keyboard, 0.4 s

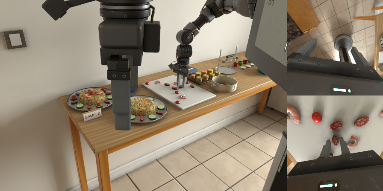R 232 571 1238, 0 100 0, -68 0 73, 29. L -23 163 301, 0 100 0, 5 0 100, 110. Camera 604, 0 46 89, 100 -1 0

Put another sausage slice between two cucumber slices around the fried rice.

R> f5 x6
